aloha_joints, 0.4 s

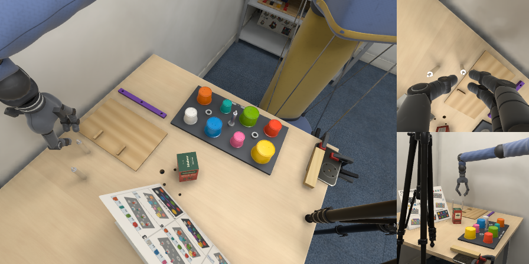R joints 70 77 -82 42 -82 3 -128, 520 -1059 163, -8 -1 -100, -100 -6 8, 22, tips 0 -23 176, 15 22 178, -15 22 178. Torso joints 775. Base. Camera 831 -669 783, -49 4 -87, -4 100 7
[1.219, 1.336, -1.434, 0.731, -1.426, 0.044, -2.237, 0.15, 0.000, -0.023, 0.176, 0.015, 0.022, 0.178, -0.015, 0.022, 0.178, 0.775, 0.000, 0.000, 0.000]

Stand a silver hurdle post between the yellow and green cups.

[1.188, 1.322, -1.435, 0.712, -1.400, 0.062, -2.240, 0.15, 0.000, -0.023, 0.176, 0.015, 0.022, 0.178, -0.015, 0.022, 0.178, 0.776, 0.000, 0.000, 0.000]
